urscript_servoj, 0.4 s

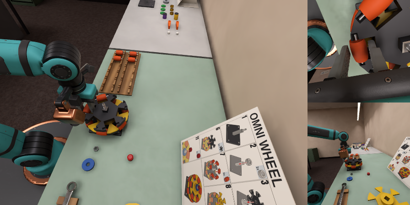R joints -15 -28 132 0 77 109, 352 78 78, 0 0 -100, 100 -7 0, 34. Camera 590 -260 581, 3 60 -80, 100 2 5
servoj([-0.2600, -0.4947, 2.2990, 0.0008, 1.3372, 1.9034])
rq_move(177)

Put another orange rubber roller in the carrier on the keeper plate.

servoj([-0.2603, -0.4978, 2.2794, 0.0006, 1.3599, 1.9039])
